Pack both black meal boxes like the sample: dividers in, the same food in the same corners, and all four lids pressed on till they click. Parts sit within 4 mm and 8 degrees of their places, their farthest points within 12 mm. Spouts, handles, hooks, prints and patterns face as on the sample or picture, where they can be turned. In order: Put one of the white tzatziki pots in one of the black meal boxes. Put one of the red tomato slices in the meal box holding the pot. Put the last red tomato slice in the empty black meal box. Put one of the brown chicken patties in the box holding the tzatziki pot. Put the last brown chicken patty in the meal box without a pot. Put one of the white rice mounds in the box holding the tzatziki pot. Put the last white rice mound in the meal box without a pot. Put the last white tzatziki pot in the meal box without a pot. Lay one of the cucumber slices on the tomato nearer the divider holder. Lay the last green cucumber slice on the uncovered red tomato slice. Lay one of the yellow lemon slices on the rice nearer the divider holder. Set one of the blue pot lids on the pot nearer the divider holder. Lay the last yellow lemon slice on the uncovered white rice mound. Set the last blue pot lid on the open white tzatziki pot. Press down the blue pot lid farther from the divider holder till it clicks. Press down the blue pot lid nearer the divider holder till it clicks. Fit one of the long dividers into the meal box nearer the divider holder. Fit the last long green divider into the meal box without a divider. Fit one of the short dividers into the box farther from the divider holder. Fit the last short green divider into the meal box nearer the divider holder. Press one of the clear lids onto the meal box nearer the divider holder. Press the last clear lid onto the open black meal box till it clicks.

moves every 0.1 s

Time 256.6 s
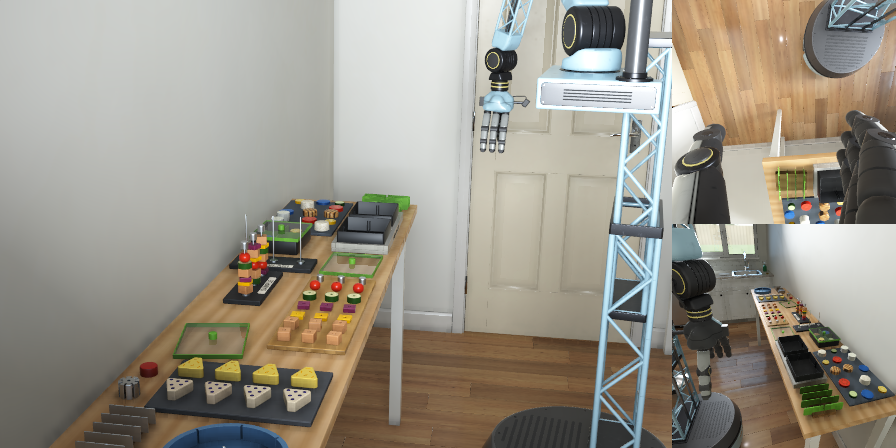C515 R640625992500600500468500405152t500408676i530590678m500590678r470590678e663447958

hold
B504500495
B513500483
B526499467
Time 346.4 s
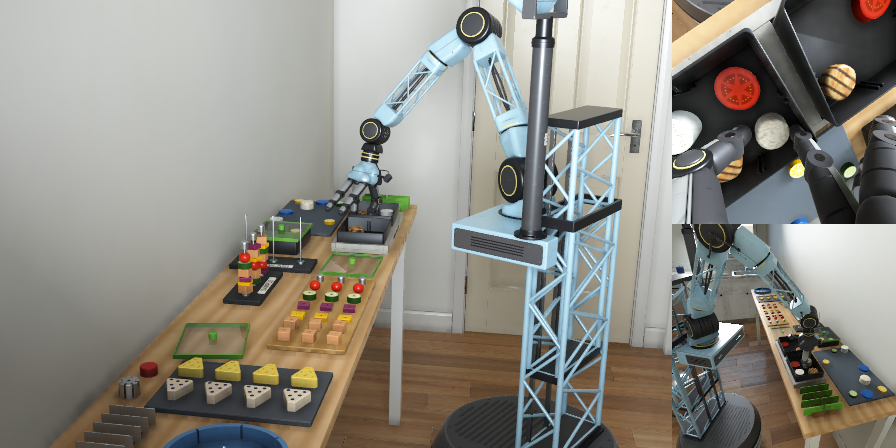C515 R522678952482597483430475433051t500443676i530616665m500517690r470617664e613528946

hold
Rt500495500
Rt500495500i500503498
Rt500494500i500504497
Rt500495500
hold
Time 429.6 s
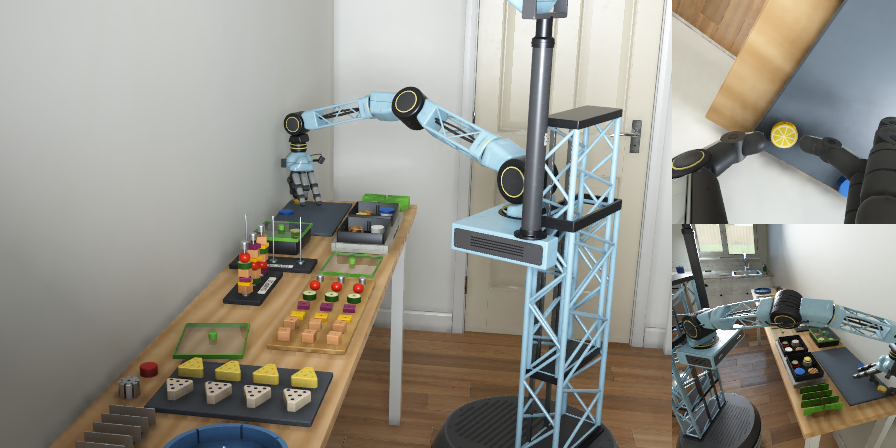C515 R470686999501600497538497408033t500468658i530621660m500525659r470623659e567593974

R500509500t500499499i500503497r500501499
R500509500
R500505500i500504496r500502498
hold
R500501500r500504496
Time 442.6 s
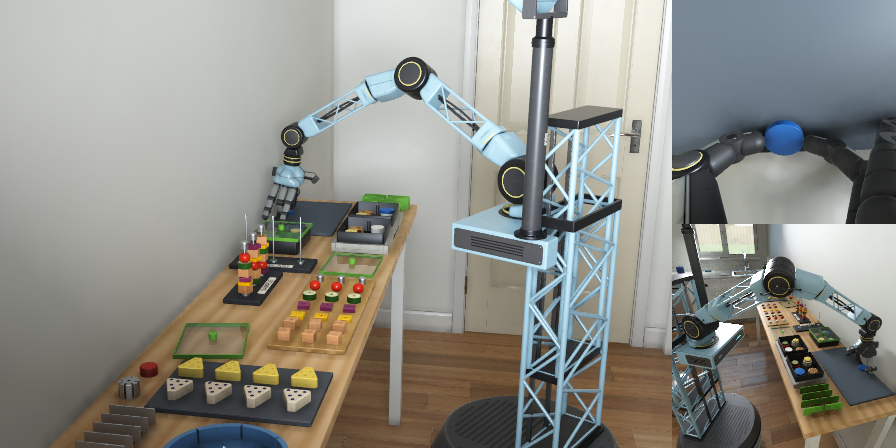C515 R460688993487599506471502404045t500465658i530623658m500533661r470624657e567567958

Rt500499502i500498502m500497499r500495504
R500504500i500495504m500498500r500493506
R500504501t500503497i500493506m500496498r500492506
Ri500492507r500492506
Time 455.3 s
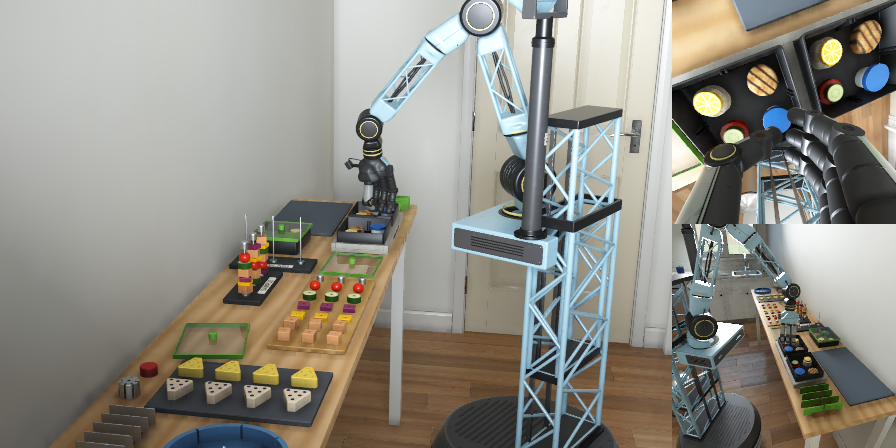C515 R537665921511598518550479584004t500485676i530512678m500513678r470513678e604513882

R501500500498466501500
R501501500498464501500
R502501500497463501500
R502500501497464501500
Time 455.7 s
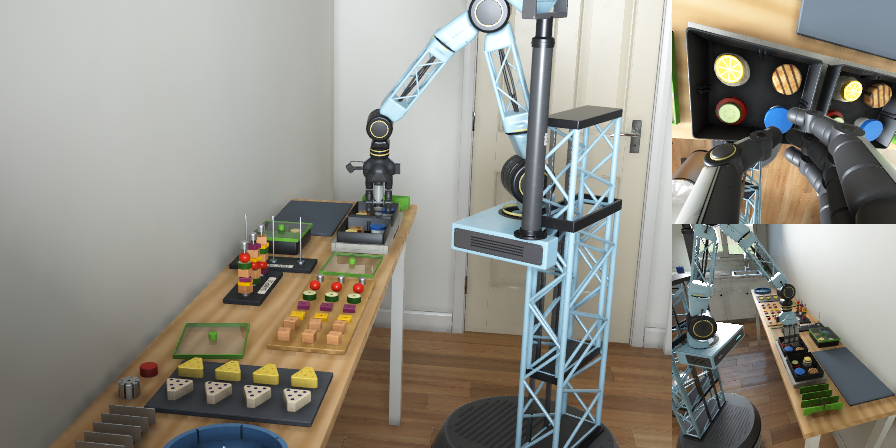C515 R537665920500599517499483599004t500485676i530512678m500513678r470513678e611511885

R501500501498466500500
R500501500498467499500
R500501500498467499500
R501500501498468499500
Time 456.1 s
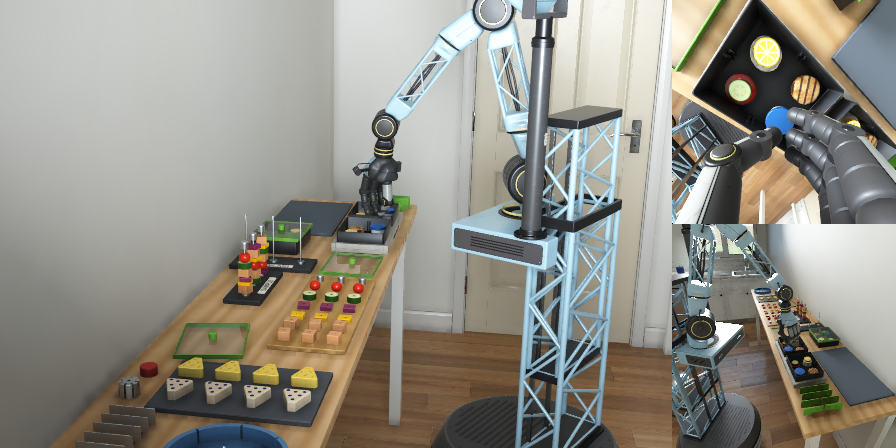C515 R537665921494599512451487586004t500485676i530512678m500513678r470513678e614510888

R501500501498469499500
R500501501498469499500
R500501501498469499500
R501501501499468498500
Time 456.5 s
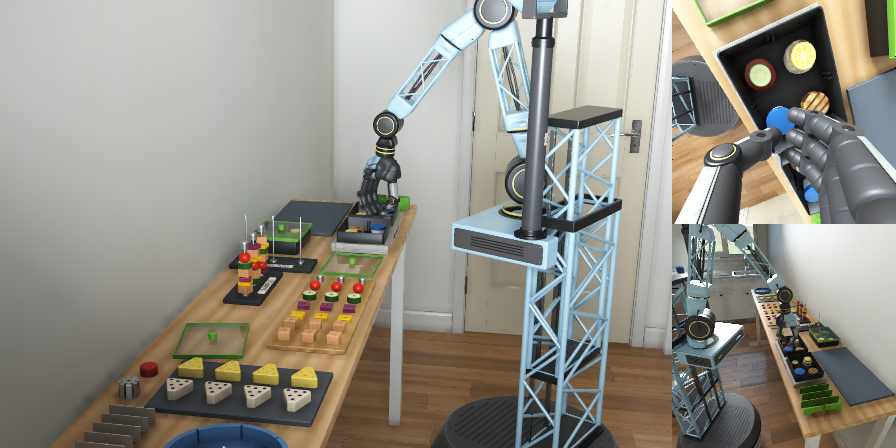C515 R537666921491599506417490555004t500485676i530512678m500513678r470513678e616510891

R500501501499466498500
R499501501499465498500
R500501501499464497500
R500501500500464497500
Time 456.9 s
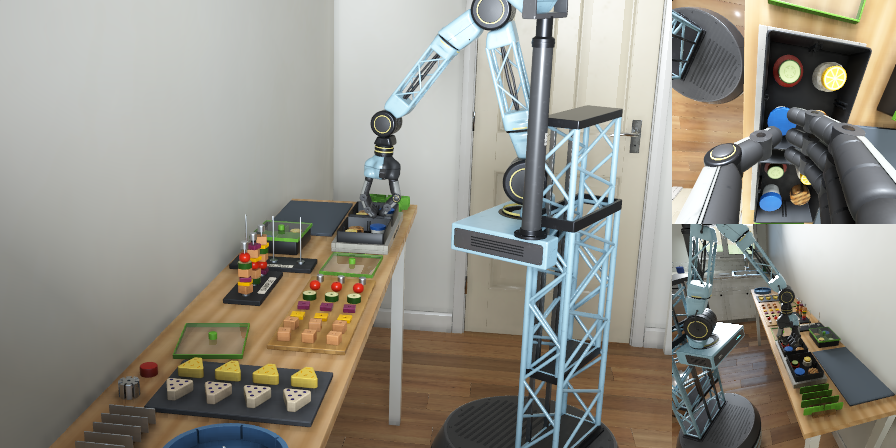C515 R537666921494600500400494504004t500485676i530512678m500513678r470513678e614511894

R500501500500466498500
R500504500500473498500
R500508500500481498500
R500508500500490499500
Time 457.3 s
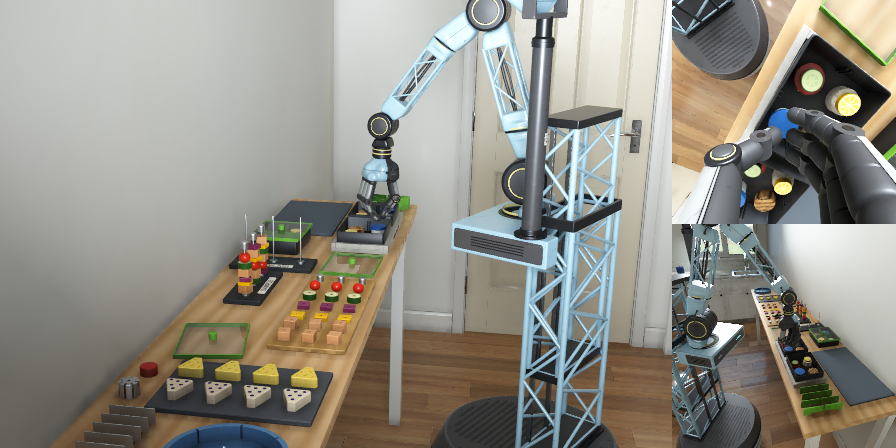C515 R537669921497600498405497468004t500485676i530512678m500513678r470513678e612512897

hold
hold
R500500500500500500500
hold
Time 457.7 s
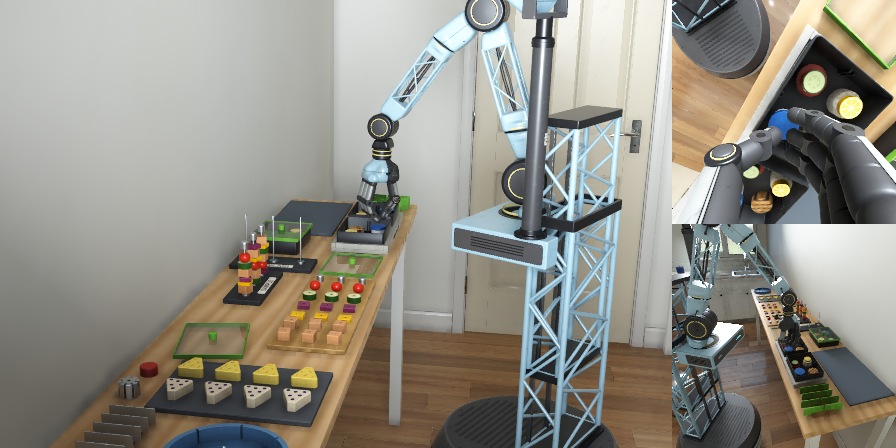C515 R537669921497600498406497467004t500485676i530512678m500513678r470513678e611512897

hold
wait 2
R499507501
R499514501501500501500
R499514501
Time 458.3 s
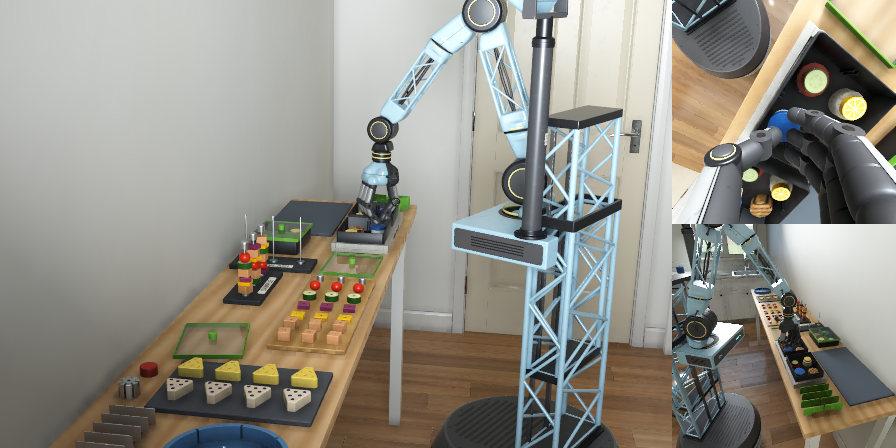C515 R537672921497600499406496467004t500485676i530512678m500513678r470513678e608513898

R500510500
R501509500500500500500
R501511500t500499501
R501514500t500498503m500500501
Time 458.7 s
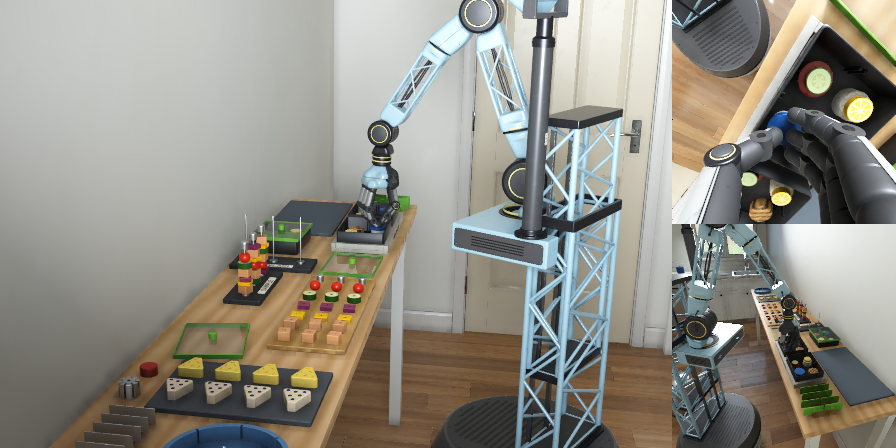C515 R537674921497600499406496467003t500486675i530513678m500513678r470513678e607513899

R501517500t500497504
R501517500t500495505m500499502
Rt500494505m500498501
Rt500492505i500497499m500497501
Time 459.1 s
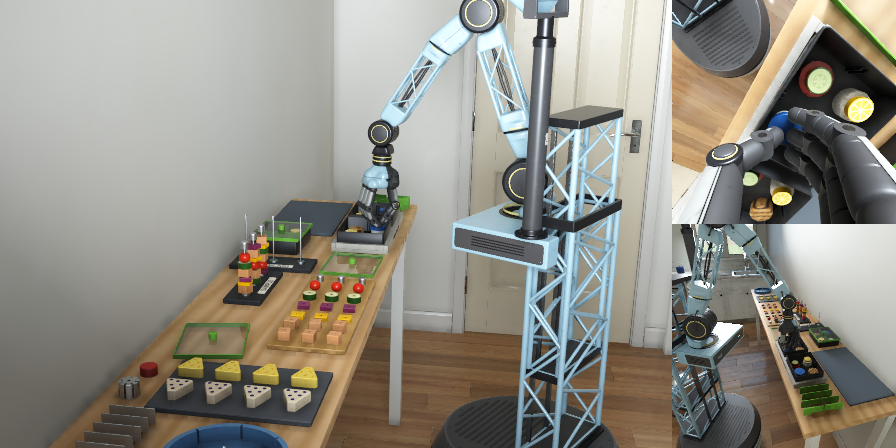C515 R537674921497600499406497467003t500488676i530513678m500514679r470513678e607513899

R500518500t500490505m500496500
hold
R500514500
R499509500
R499504499t500498500i500501500m500500499
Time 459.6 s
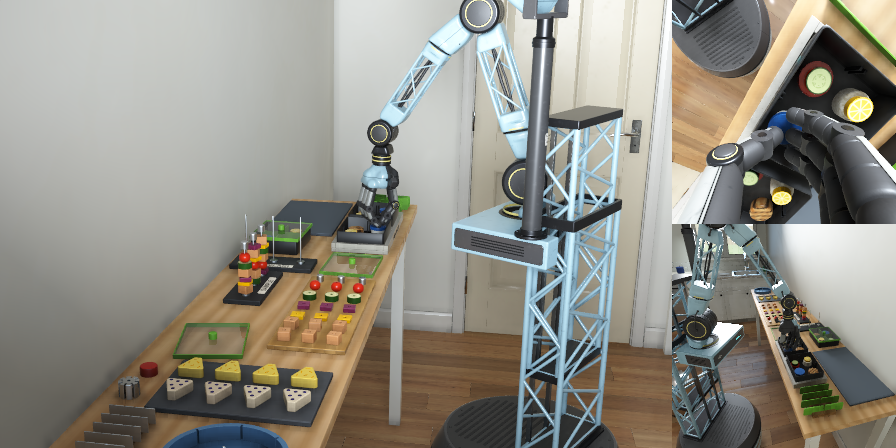C515 R537673921497600499406497467001t500487676i530511678m500511679r470513678e607513898

R499498499t500497499
R500491500t500497497
R500485500t500499498
R500488500t500500501
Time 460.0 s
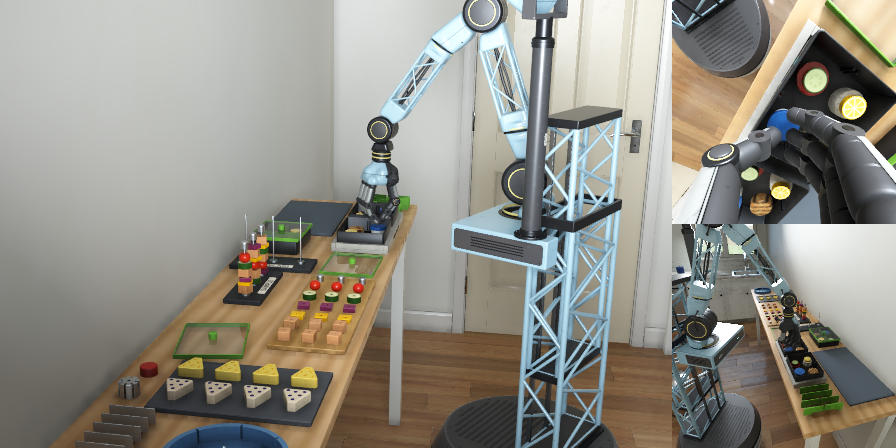C515 R537670921497600499406497467005t500484674i530512678m500513678r470513678e610512897

Rt500501501
Rt500501501
hold
hold
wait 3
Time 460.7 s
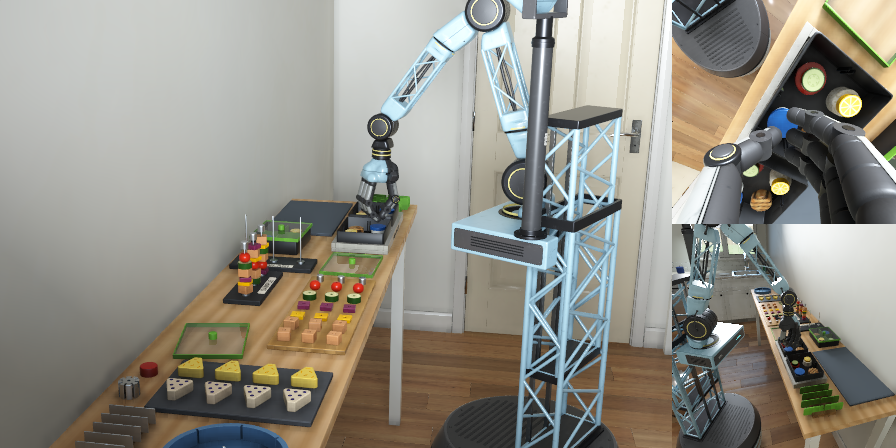C515 R537669921496600499406496467004t500485676i530512678m500513678r470513678e611512897

R503499511500498500500
R506499525500496500500
R509498541500494500500
R511498553500492500500
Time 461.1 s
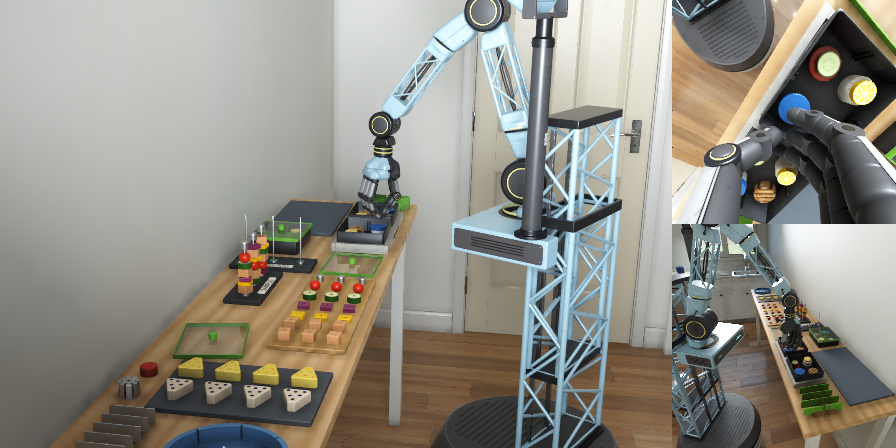C515 R539668931496600499408496462004t500485676i530512678m500513678r470513678e611512900

R513498561500491500500
R513497564500491500500
R513497562500491499500
R512499556501491499500
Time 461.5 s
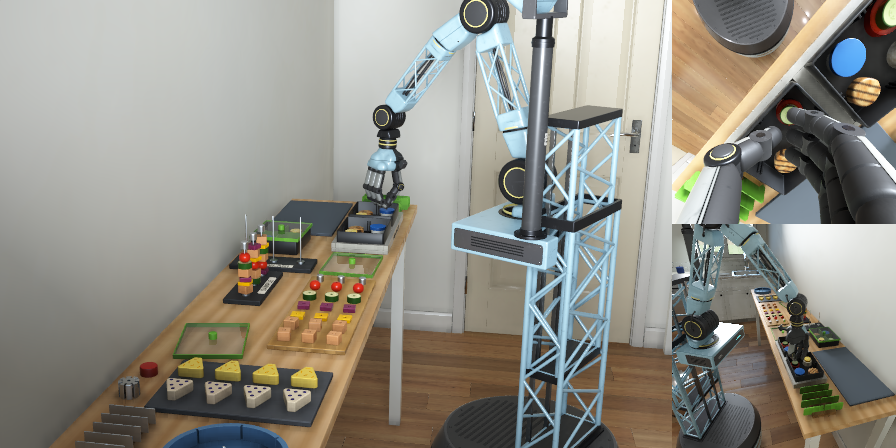C515 R544667958497600497414496449004t500485676i530512678m500513678r470513678e610515911

R510504541501494500500
R506507525501496500500
R502505512
R500502503
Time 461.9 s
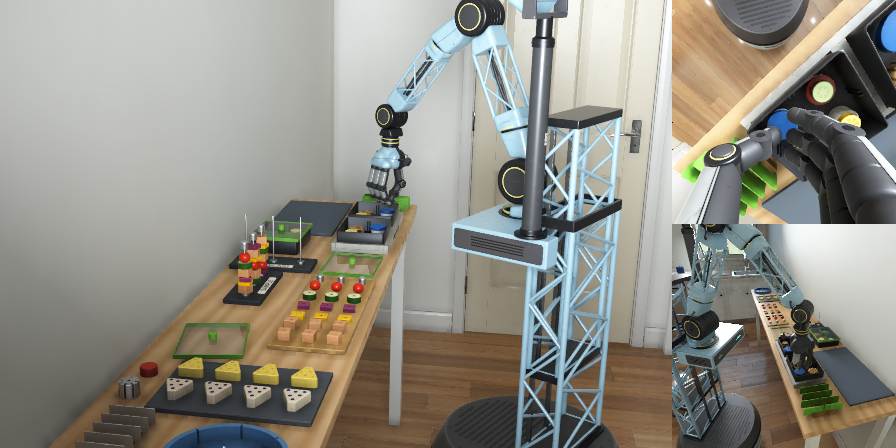C515 R547669971497600497418496443004t500485676i530512678m500513678r470513678e609517918

hold
hold
hold
hold
hold
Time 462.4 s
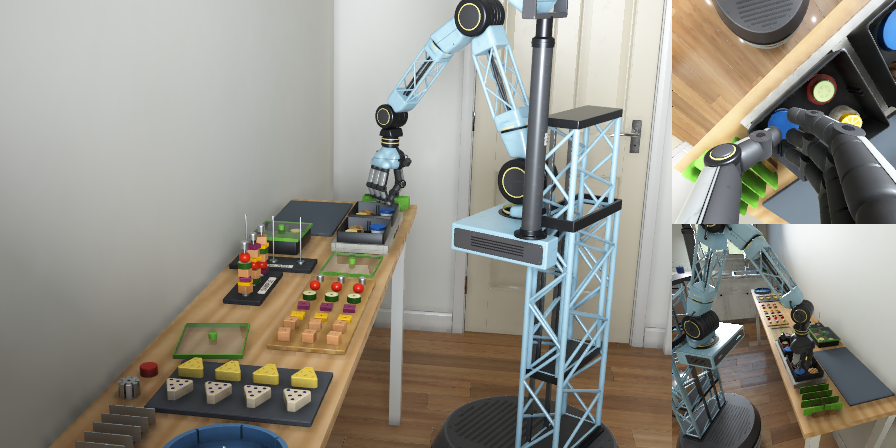C515 R547669971497600498418497443004t500485676i530512678m500513678r470513678e609517918

R500507500
R499514500
R499515501
R501511500
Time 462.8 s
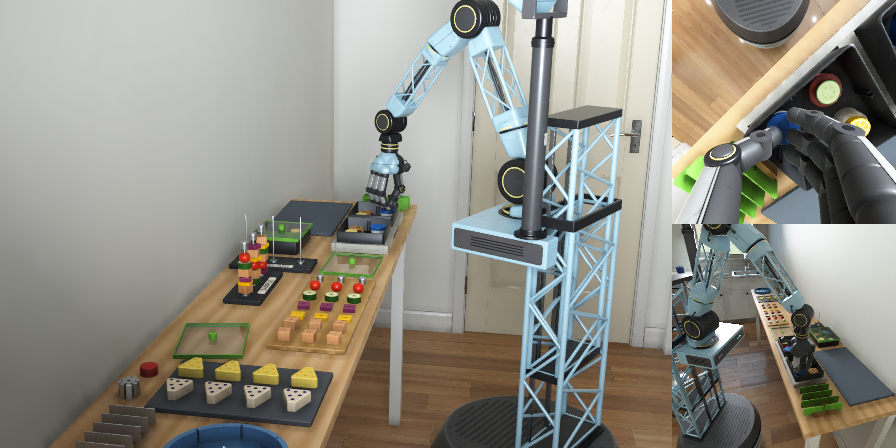C515 R547674971498600498418497443004t500486675i530512678m500513678r470513678e606518920

R501509500
R501512500t500499501
R501514500t500498502m500499501
R501517500t500497503m500498501
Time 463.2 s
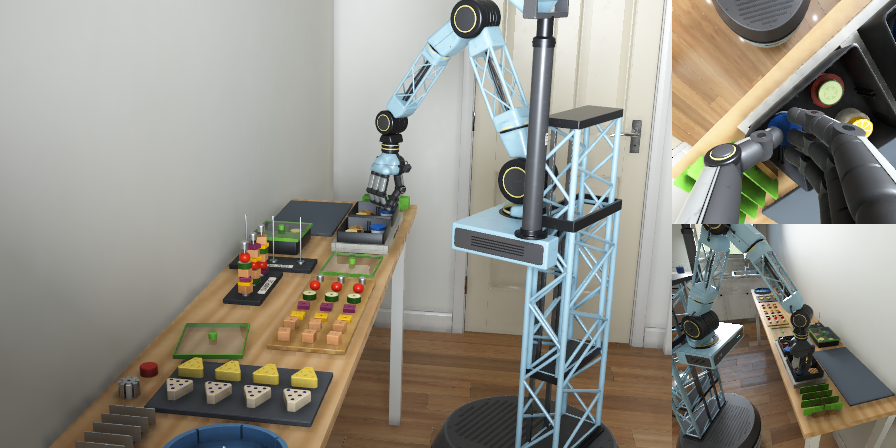C515 R547674971497600499418497443004t500487675i530512678m500514678r470513678e606518921

Rt500496504i500501501m500496502
Rt500494505m500495502
Rt500493505m500494502
hold
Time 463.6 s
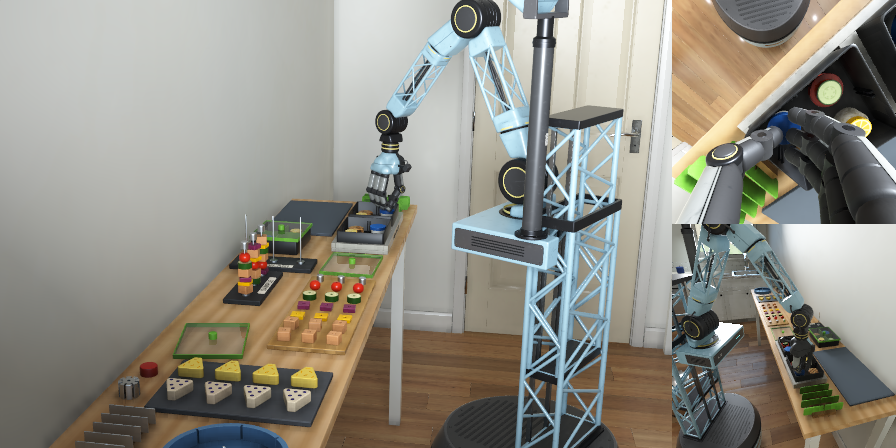C515 R547673971497600498418497443003t500486677i530513679m500512679r470513678e606518920

hold
R501515500
R501510500
R500505500
R500500500t500500498i500499499m500502497
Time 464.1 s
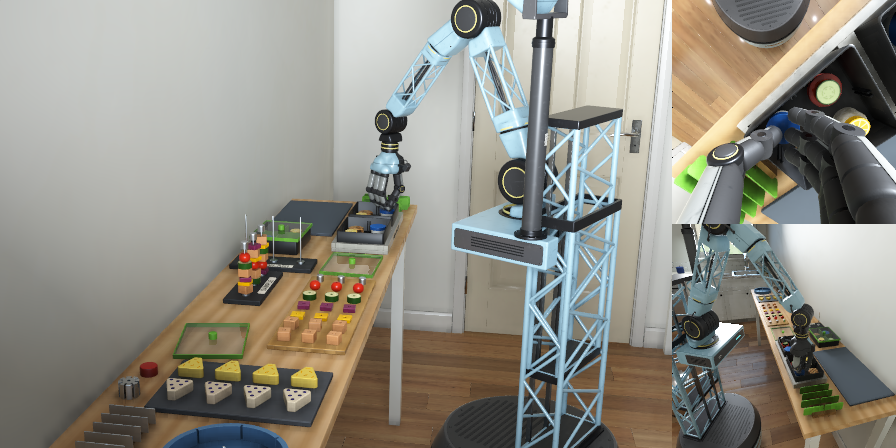C515 R547673971498600498418497443002t500485678i530513679m500510680r470513678e606518920

R501492500t500500496m500509498
R501486499t500501495i500499500m500506498
R500488499t500500499m500501500
Rt500500501
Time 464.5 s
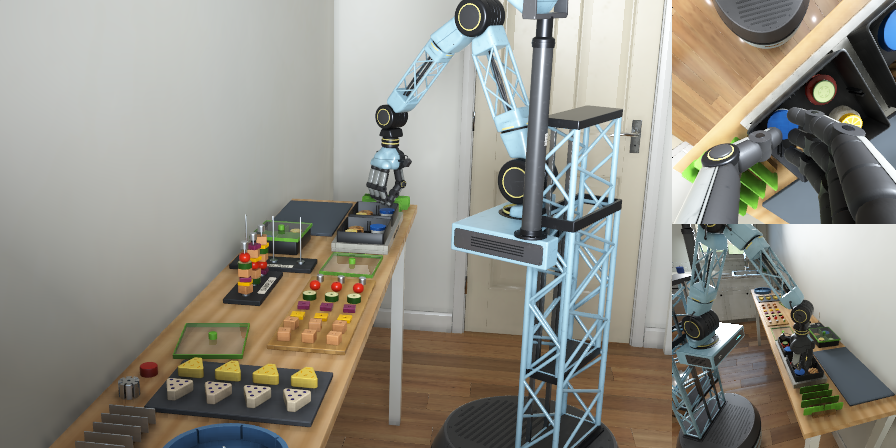C515 R547669971497600498418497443006t500486674i530512678m500515677r470513678e609517918

Rm500497501
Rt500500501
Rm500499500
hold
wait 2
